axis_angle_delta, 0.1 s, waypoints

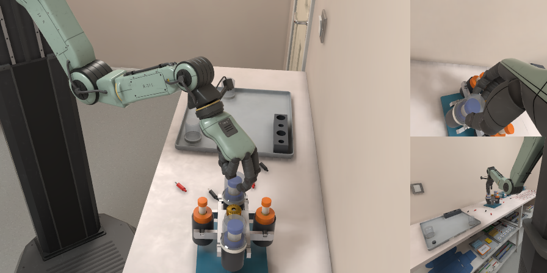R 678 268 185, 0 0 -100, 99 15 0, 42, tips 21 24 149, 30 86 150, 6 86 150, -13 51 67. Base. Camera 1317 -233 883, -68 44 -58, 54 84 0

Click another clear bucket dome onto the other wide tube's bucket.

position: -0.1 0.0 -2.9; rotation: 0.12 0.35 0.93 0.8; gripper: 2.7; thumb: 0.7 5.5 -2.4; index: -0.2 -2.9 -1.0; middle: 0.0 -2.6 -1.1; ring: 0.0 -0.1 0.1
base: 0.0 0.0 0.0
